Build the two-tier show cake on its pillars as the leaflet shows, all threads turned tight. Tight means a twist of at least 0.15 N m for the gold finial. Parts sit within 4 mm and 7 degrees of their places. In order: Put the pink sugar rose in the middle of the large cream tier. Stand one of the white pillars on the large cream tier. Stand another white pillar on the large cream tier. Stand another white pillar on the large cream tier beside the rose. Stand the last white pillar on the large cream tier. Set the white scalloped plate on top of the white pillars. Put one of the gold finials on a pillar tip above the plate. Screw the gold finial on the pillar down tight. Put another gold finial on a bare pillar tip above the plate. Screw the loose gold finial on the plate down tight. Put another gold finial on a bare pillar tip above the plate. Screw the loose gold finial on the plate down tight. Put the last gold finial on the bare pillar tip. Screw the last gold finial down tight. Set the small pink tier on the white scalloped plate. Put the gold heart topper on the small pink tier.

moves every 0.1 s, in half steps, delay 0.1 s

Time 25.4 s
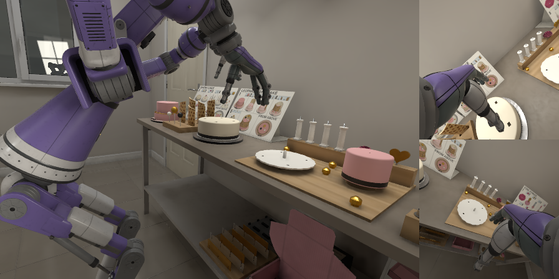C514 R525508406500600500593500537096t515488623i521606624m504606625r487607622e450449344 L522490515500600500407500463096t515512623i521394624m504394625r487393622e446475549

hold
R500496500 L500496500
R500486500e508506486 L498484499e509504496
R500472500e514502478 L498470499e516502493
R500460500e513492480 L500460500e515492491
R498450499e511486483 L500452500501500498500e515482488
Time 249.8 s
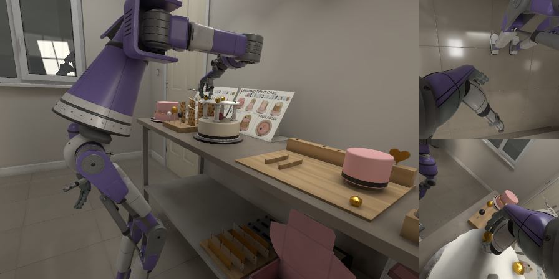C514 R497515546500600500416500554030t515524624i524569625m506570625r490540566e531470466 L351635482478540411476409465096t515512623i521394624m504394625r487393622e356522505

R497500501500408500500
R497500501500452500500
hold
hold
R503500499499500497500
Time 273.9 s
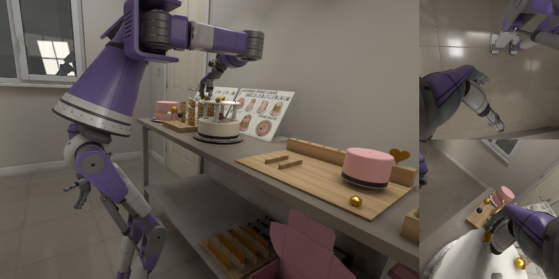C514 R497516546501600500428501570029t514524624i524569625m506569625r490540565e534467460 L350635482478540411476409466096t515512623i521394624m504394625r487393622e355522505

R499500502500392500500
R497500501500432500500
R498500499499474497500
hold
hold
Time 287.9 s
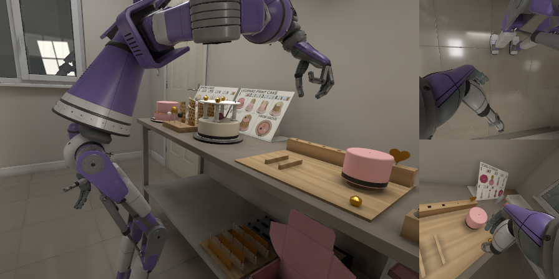C514 R577501407500600501593500463029t515524624i524569626m506569625r490541566e500470364 L351635482478540411476409465096t515512623i521394624m504394625r487393622e355522505

R566512379498506499500e490512496
R564530389498506499500e502500501
R554552406498506499500e503500502
R539570433
R526582458499504497500
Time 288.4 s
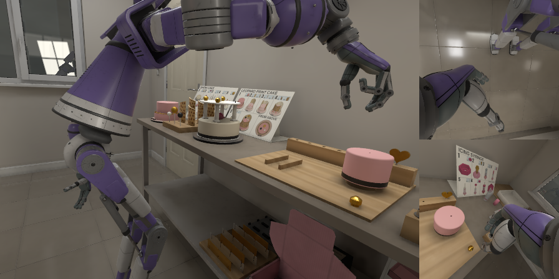C514 R592509378499600500591501458029t515524624i524569626m506569625r490541566e499471364 L351635482478540411476409466096t515512623i521394624m504394625r487393622e356522504

R515592479
R509596494
R506598499
R502596501e524480510
R501594503e533476518
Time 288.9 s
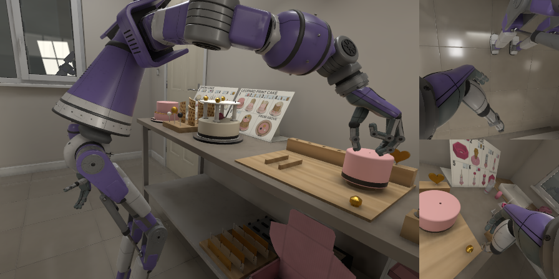C514 R595532373500600500590500457029t515524624i524569626m506569625r490541566e501470365 L351635482478540411476409466096t515512623i521394624m504394625r487393622e356522504

R499592502
R502570501
R500546500
R500522500
hold
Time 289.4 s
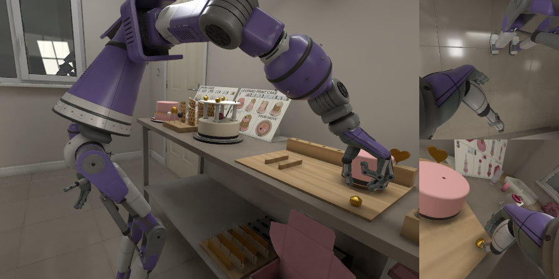C514 R596552373500600500590500457029t515524624i524569626m506569625r490541566e509466370 L351635482478540411476409465096t515512623i521394624m504394625r487393622e356522504

hold
hold
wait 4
R497514498
R495528497
R497534498
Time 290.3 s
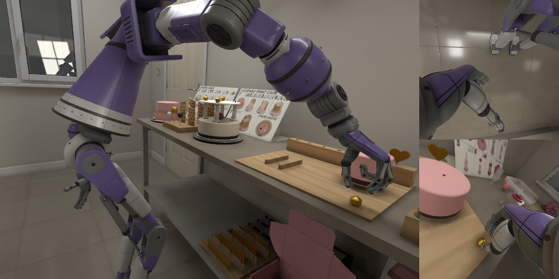C514 R595554373500600500590500457029t515524624i524569626m506569625r490541566e510466371 L351635482478540411476409465096t515512623i521394624m504394625r487393622e356522504

R499530502
R500526500
R500522500
R500512500
hold
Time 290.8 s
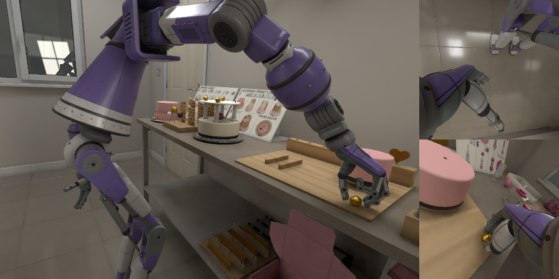C514 R595562373500600500590500457029t515524624i524569626m506569625r490541566e514467374 L351635482478540411476409466096t515512623i521394624m504394625r487393622e356522504

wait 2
Rt500505500i500494500m500495500
hold
Rt500505500i500494500m500495500
Rt501503499i499497499m500498499
Rt502518494i498490497m500492497r500500498
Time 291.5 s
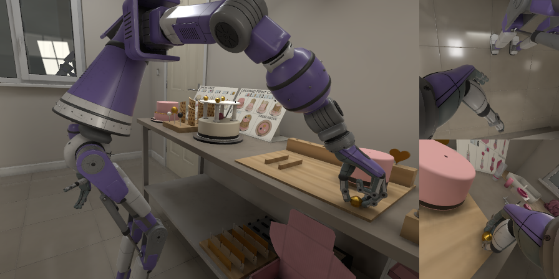C514 R595562373500600500590500457021t515528624i524564626m506564625r490541566e514467375 L351635482478540411476409465096t515512623i521394624m504394625r487393622e356522504

Rt504532487i497484494m499486493r500500497
R500490500t504535485i497482493m499484493
R499468502t504533486i497481493r500500497
R499436502t503530487i498482493r500500497
R500400500t502527489i498483494m500487495
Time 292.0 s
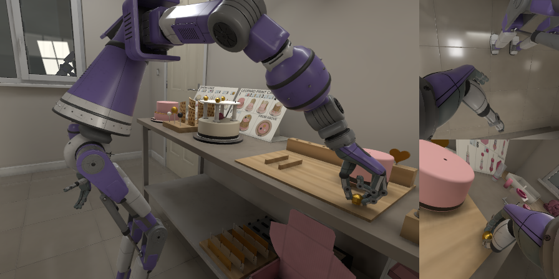C514 R595559373500600500590500457015t516532624i523563625m505562624r490541563e513467373 L351635482478540411476409465096t515512623i521394624m504394625r487393622e356522504

R500376500t501522492i498487496m500490496r500500497e447492460
R500360500t501518494i498490497m501492497
R499358506500498500500t500513496i498492498m501494498r500501497
R496358514500492500500t500510497i498493498m500496498
R487372537499480502500t500507498i499495499m500497499r500501498
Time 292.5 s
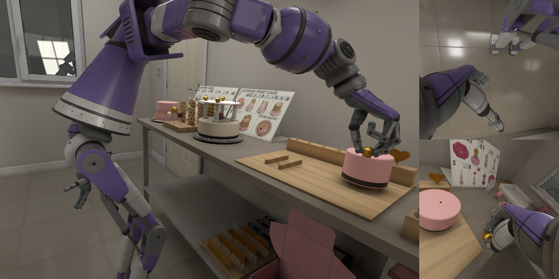C514 R595526373501600500591499458016t515531624i524563626m506563625r490541558e500465364 L351635482478540411476409465096t515512623i521394624m504394625r487393622e357522505

R476392570499462502500t500506499r500501498
R467426599502446501500t500509498i499494498m500496499
R462464615502436501500t500511497i499493498m500495498r500501499
R456488624499430502500t500510497i499494498m500496498e498506499
R455500625499430502500i499495498e505506503
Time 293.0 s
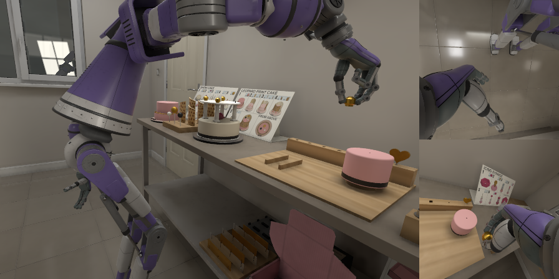C514 R588502393501600500600499494017t514530624i524562626m506563625r490543556e496465362 L351635482478540411476409465096t515512623i521394624m504394625r487393622e357522504

R455502630502430501500t501509497e515502507
R459502627503432502500t501512496i498494498m500495498e523494512
R457504626501432503500t502516495i498492498m500493498e533492518
R457502626502430501500t502521493i498489497m499491497
R456502628502430501500t502522492i498488496m499490496
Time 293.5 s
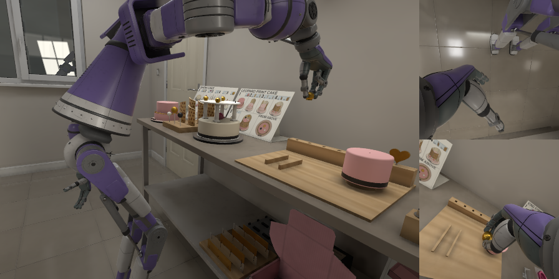C514 R576502425501600499585500553017t514531624i524562625m506563625r490543556e500465364 L351635482478540411476409465096t515512623i521394624m504394625r487393622e356522504

R456502624501432503500t502521493
R454504627501430503500t502519494i498489496m500491496
R456502624502432501500t502518494i498490496
R458502625502432501500t502517494i498491497m500492497
R457502622502434501500t502516495m500493497
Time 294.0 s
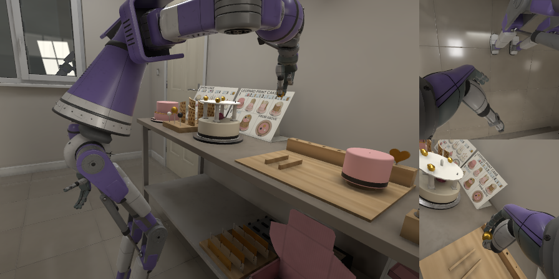C514 R563502461501600499530500595016t514531624i524562625m506563625r490543556e519459379 L351635482478540411476409466096t515512623i521394624m504394625r487393622e356522504

R456502624502432501500t502517495e570478595
R457500622502432501500
R456498624500432500500
R455502622500432500500
R457502622502434501500e540498640
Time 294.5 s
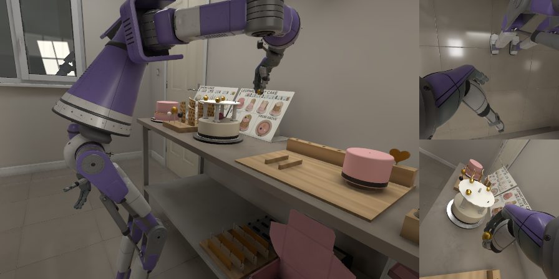C514 R553502491500600499473501596016t514531624i524562625m506563625r490543556e533456402 L351635482478540411476409465096t515512623i521394624m504394625r487393622e356522504

R456500624502432501500e527500651
R456498621501434498500e511504660
R455500622501432498500e492506672
R460506614501438498500e473508669
R463516602501444498500t501516495i499491497e456512661
